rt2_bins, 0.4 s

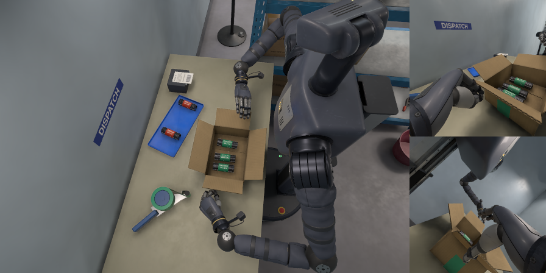R 242 -148 177, 4 69 -72, -21 71 67, 96, tips 15 -12 123, 21 106 124, 4 106 125, -13 107 122, -28 102 103. L 351 240 134, -5 -66 -75, -81 46 -35, 0, tips 15 -41 124, 21 -51 126, 4 -49 124, -12 -51 122, -28 -53 110. Base. Camera 303 437 1164, 11 -41 -91, -99 -11 -7

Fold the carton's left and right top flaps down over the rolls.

0 132 177 145 94 133 126 1 128 128 128 128 128 128 128 128 128 128 128 128 128 128 128 126 86 154 156 106 97 255 128 128 128 128 128 128 128 128 128 128 128 128 128 128 128 128 128 128
